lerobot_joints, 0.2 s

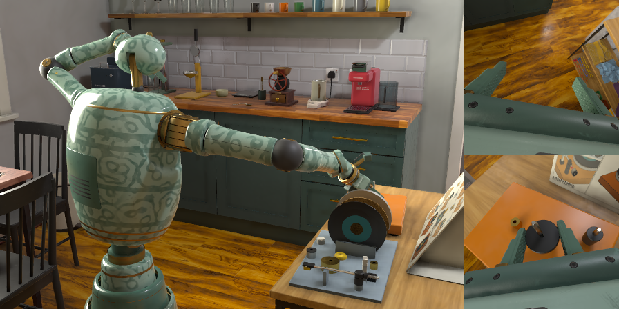R joints 83 71 -91 81 50 -42 -104, 628 -568 98, 71 -31 -63, -40 -92 0, 50. L joints 30 113 21 126 -90 82 7, 410 320 442, 66 -16 -73, -24 -97 -1, 110. Torso joints 281. Base. Camera -886 -1412 724, 68 68 -28, 71 -71 -1
{"right_j1.pos": 82.6, "right_j2.pos": 70.7, "right_j3.pos": -91.3, "right_j4.pos": 81.1, "right_j5.pos": 50.0, "right_j6.pos": -42.3, "right_j7.pos": -104.1, "right_grip.pos": 45, "left_j1.pos": 29.7, "left_j2.pos": 113.3, "left_j3.pos": 20.9, "left_j4.pos": 126.5, "left_j5.pos": -90.4, "left_j6.pos": 81.7, "left_j7.pos": 7.1, "left_grip.pos": 100, "t1.pos": 280.7, "forward.pos": 0.0, "left.pos": 0.0, "turn_left.pos": 0.0}

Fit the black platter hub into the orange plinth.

{"right_j1.pos": 82.7, "right_j2.pos": 70.4, "right_j3.pos": -91.2, "right_j4.pos": 80.7, "right_j5.pos": 50.2, "right_j6.pos": -42.3, "right_j7.pos": -104.3, "right_grip.pos": 36, "left_j1.pos": 29.7, "left_j2.pos": 113.3, "left_j3.pos": 20.9, "left_j4.pos": 126.5, "left_j5.pos": -90.4, "left_j6.pos": 81.7, "left_j7.pos": 7.1, "left_grip.pos": 100, "t1.pos": 280.7, "forward.pos": 0.0, "left.pos": 0.0, "turn_left.pos": 0.0}
